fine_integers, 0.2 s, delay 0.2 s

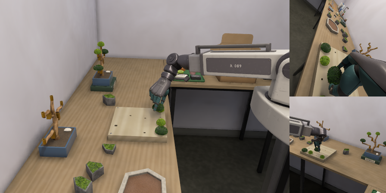R 465 -321 64, 12 -11 -99, 65 76 -1, 26, tips 15 15 122, 16 79 123, 7 32 70, -8 29 64, -17 31 57. Base. Camera 687 753 622, -13 -90 -42, -99 13 3
46468,-32073,6450,10369,28028,-927,2583,1505,1482,12205,1561,7897,12331,687,3235,6972,-786,2894,6409,-1717,3085,5660,0,0,0

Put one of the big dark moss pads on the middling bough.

54656,-30946,10793,12748,27201,-1171,1071,1608,2303,12088,1619,7016,12320,689,3248,6965,-811,2929,6257,-1666,3090,5752,0,13,-1
